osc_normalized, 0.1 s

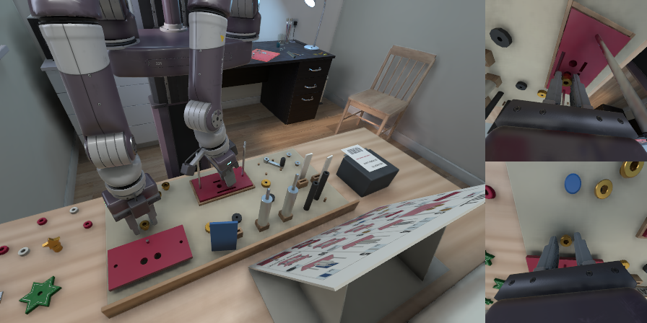R 448 -236 31, 0 1 -100, -25 97 0, 31. L 403 0 46, -3 27 -96, -99 -16 -1, 20. Base. Camera 815 -184 497, -67 37 -65, 44 90 5

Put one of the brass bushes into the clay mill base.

[0.000, 0.000, 0.000, 0.000, 0.000, 0.000, 0.33, -0.003, -0.003, -0.007, 0.008, 0.002, 0.000, 0.99, 0.000, 0.000, 0.000]
